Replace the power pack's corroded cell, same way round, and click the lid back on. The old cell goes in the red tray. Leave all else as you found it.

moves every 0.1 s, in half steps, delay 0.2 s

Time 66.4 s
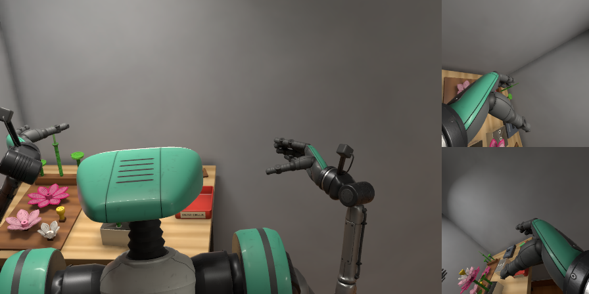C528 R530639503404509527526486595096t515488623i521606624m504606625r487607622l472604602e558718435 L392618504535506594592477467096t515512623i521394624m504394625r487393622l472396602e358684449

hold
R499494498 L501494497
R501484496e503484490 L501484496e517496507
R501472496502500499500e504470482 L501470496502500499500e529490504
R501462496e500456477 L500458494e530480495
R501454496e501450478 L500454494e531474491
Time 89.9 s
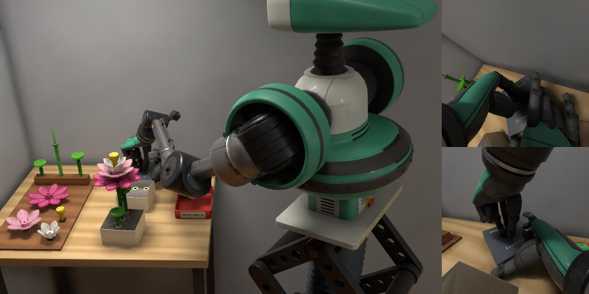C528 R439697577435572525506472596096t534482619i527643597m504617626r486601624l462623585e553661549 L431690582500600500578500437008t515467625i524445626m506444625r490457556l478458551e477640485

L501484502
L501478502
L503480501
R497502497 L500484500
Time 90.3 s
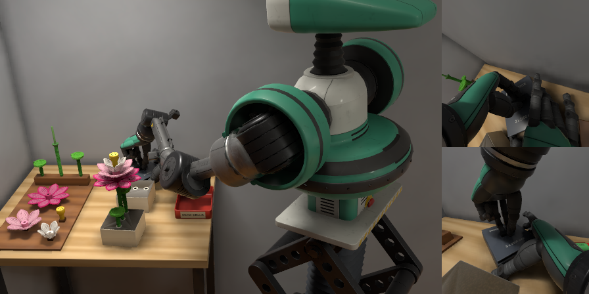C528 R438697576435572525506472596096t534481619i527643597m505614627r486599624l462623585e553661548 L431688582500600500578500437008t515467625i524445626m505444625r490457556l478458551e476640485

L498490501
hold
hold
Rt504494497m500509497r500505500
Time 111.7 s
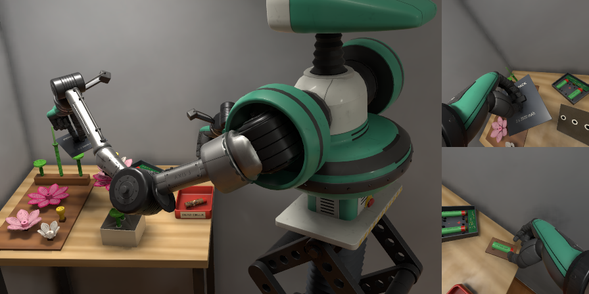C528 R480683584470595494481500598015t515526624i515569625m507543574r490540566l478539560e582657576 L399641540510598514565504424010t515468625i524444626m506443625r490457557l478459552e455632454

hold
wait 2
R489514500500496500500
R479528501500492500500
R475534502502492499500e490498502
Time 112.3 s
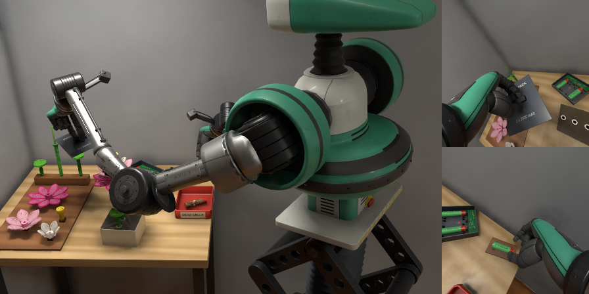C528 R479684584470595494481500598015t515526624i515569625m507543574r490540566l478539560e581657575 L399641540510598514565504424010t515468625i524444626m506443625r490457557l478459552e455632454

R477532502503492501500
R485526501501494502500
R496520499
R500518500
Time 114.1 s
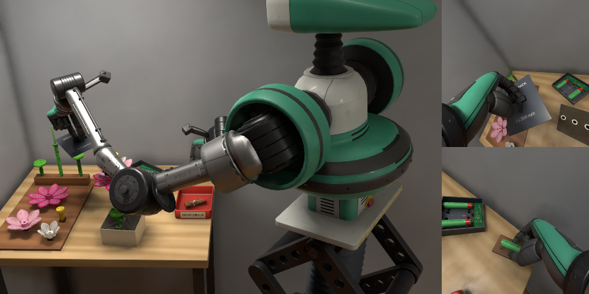C528 R474695584470595492474500597007t515531624i515562625m507543574r490540566l478539560e580657574 L399641540510598514565504424010t515468625i524444626m506443625r490457557l478459552e455632454

Rt501506498i501494498m500500499r500500498l501500499
Rt502513497i502490497m500500497r500500497l501500497
Rt502513496i502489496
Ri502489496m500500497r500500497
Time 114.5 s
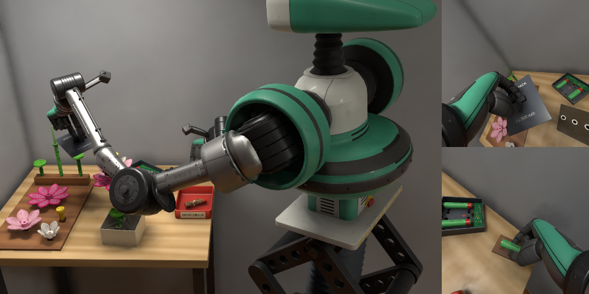C528 R474695584470595492474500597006t515531624i516560625m507543573r490540565l479539559e580657574 L399641540510598514565504424010t515468625i524444626m506443625r490457557l478459552e455632454

Rt501512497i502488496m500500497r500500497l501500498
Rm500500497l501500498
Rm500500497r500500497l500500498
Rm500500497r500500497l500500498
R500498500
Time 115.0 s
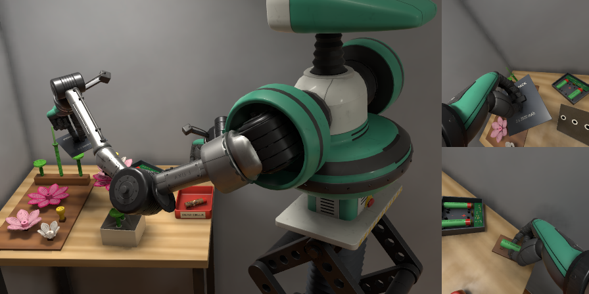C528 R474695584470595492474500597005t515532624i516560625m507544568r490540561l479539555e580657574 L399641540510598514565504424010t515468625i524444626m506443625r490457557l478459552e455632454

R500488500i501489496m500500497r500501498l500501498
R500476500
R497458499
R489446498500496500500m500501498r499501499l500501499
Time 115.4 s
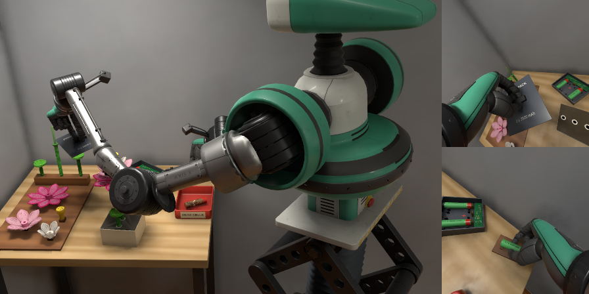C528 R474693584470595492474500597005t515532624i516560625m507544565r491540558l479540553e580657575 L399641540510598514565504424010t515468625i524444626m506443625r490457557l478459552e455632454

R460450495500484500500
R432464495500472500500
R416480492499466498500t502513496r500501499l500501499e439476509
R410490492500464500500e436472506
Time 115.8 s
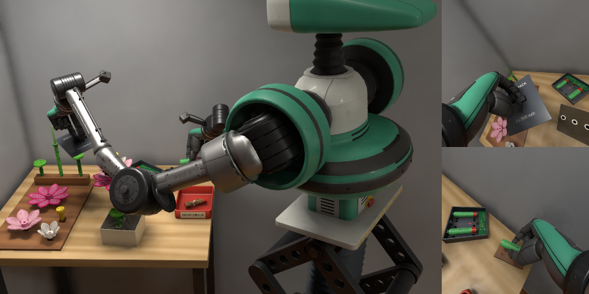C528 R468684584471595490466499594005t515532624i516560625m507545563r490541557l478541552e572654576 L399641540510598514565504424010t515468625i524444626m506443625r490457557l478459552e455632454

R409498490501464502500
R409504490501464502500
R412512491500464500500
R414516493501464502500
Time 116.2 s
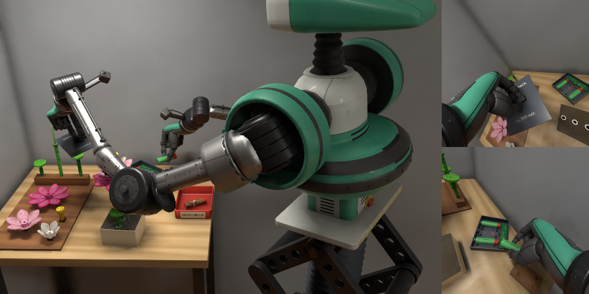C528 R448682581475595483443500582005t515532624i516560625m507545563r490542556l478542551e558648576 L399641540510598514565504424010t515468625i524444626m506443625r490457557l478459552e455632454

R430522493501470502500
R449524495501480502500
R473516497501490502500
hold
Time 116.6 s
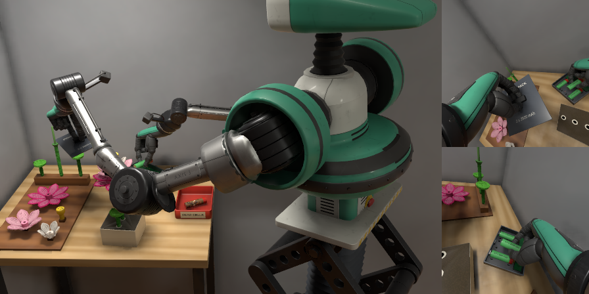C528 R432686580481595477425501566005t515532624i516560625m507545563r490542556l478542551e545642572 L399641540510598514565504424010t515468625i524444626m506443625r490457557l478459552e455632454

hold
hold
hold
hold
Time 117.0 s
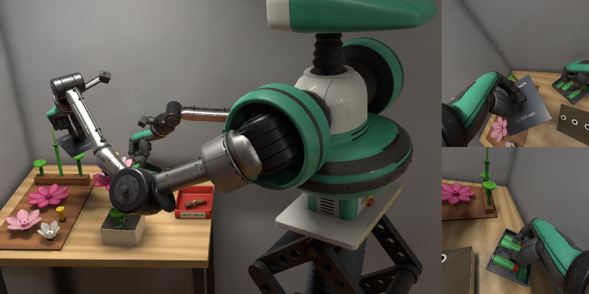C528 R430688579481595477423500564005t515532624i516560625m507545563r490542556l478542551e544642571 L399641540510598514565504424010t515468625i524444626m506443625r490457557l478459552e455632454

R500500500
hold
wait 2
R502506499507500495500
R501512497512500491500
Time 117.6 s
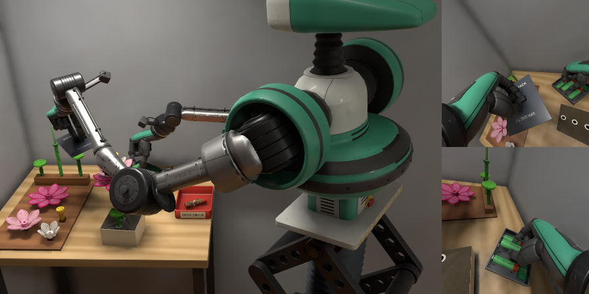C528 R430688579481595477423500564005t515532624i516560625m507545563r490542556l478542551e544642571 L399641540510598514565504424010t515468625i524444626m506443625r490457557l478459552e455632454

R501514497512500491500
R502514499508500493500
R501512497
R499510496
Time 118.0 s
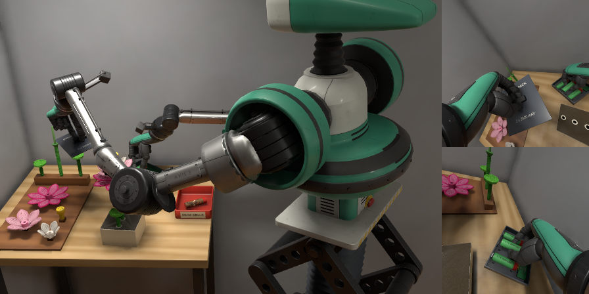C528 R430691579486598484423500564005t515532624i516560625m507545563r490542556l478542551e542641569 L399641540510598514565504424010t515468625i524444626m506443625r490457557l478459552e455632454

R497508497
R495504493
R495502493
R497506497
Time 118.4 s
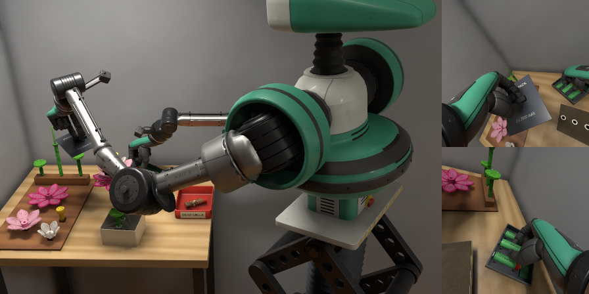C528 R429693578487598484423500564005t515532624i516560625m507545563r490542556l478542551e541641568 L399641540510598514565504424010t515468625i524444626m506443625r490457557l478459552e455632454

R499508498497500503500
R502510499493500505500
R503512501490500508500
R503510501489498510500
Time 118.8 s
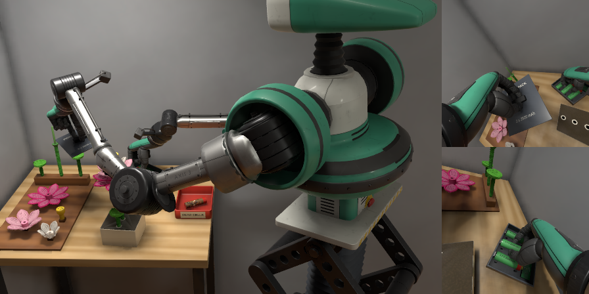C528 R429695578485597482423500564005t515532624i516560625m507545563r490542556l478542551e541642568 L399641540510598514565504424010t515468625i524444626m506443625r490457557l478459552e455632454

R501504502492498507500
hold
R500500500
hold
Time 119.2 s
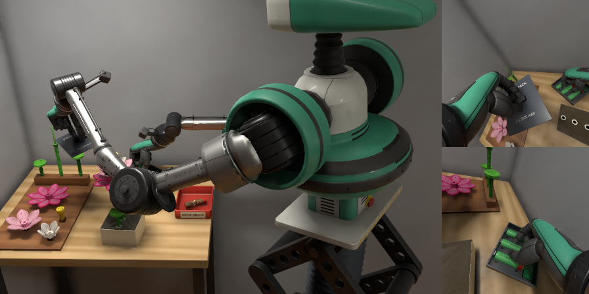C528 R429696578481595476422500563005t515532624i516560625m507545563r490542556l478542551e543643568 L399641540510598514565504424010t515468625i524444626m506443625r490457557l478459552e455632454

Rt501509497i501491497r500501500
Rt500503499i500497499
Rt500499500i500501500r500499500
R502498499t500499500i500501500r500499500
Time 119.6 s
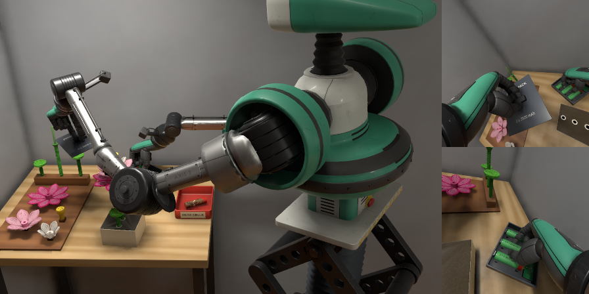C528 R429696578481595476422500563006t515532624i516560625m507545563r490543556l478542551e543643568 L399641540510598514565504424010t515468625i524444626m506443625r490457557l478459552e455632454

Rt500498500i500502500
Rt500497500i500502500
Rt500496500i500502500
R500498500t500495501i500503500
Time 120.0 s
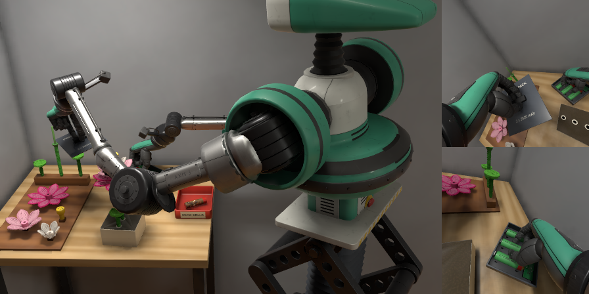C528 R429696578481595476422500563007t515532624i516563625m507545563r490542556l478542551e543643568 L399641540510598514565504424010t515468625i524444626m506443625r490457557l478459552e455632454

Rt500494501 Lt502490498i499504499m499505498
R500496500t500494501
Rt500494501i499503500
R502496499t500494501i499503500
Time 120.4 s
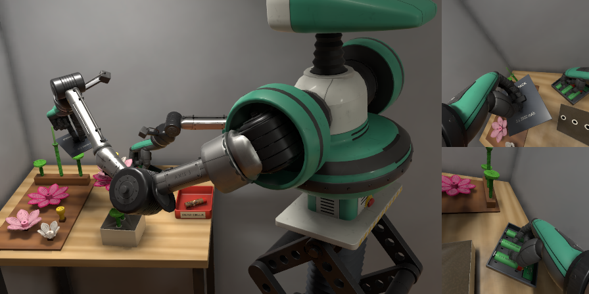C528 R429696578481595476422500563009t515530624i516563625m507545563r490542556l478542551e543643568 L399641540510598514565504424010t516468625i524443626m506443625r490457557l478459552e455632454

R501496497t500494501
Rt499493501i499503501
hold
R500496500
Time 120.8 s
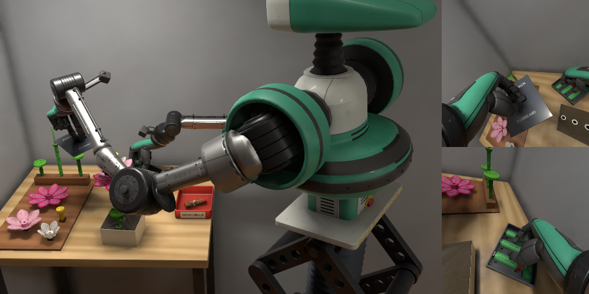C528 R429695578481595476422500563010t515530624i515564624m507545563r490542556l478542551e543643569 L399641540510598514565504424010t516468625i524443626m506443625r490457557l478459552e455632454

R500494500t500492501
R502480499
R505462496500502500500
R519450487501506502500t499497501i500499500m500500501e522504520
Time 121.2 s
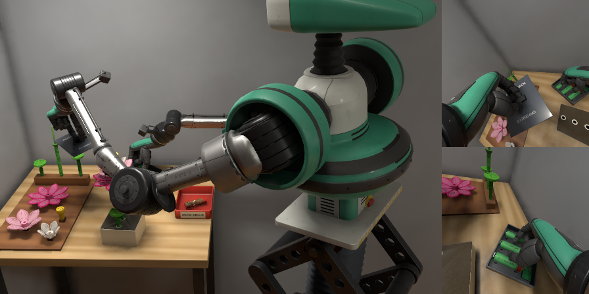C528 R429693578481595476422500563015t515525624i515566625m507545563r490542556l478542551e543643569 L399641540510598514565504424010t516468625i524443626m506444625r490457557l478459552e455632454

R535450474501512502500t500503500m500499505r500498503l500500503e536514523
R559458457501516502500t500505500i500499500m500499504r500499506l501498505 Lt500490497i499506498m500504498
R576466445501520502500m499499507r500499505l501497505 L504500501
R586478437501522502500l501498504 L517506505498498501500
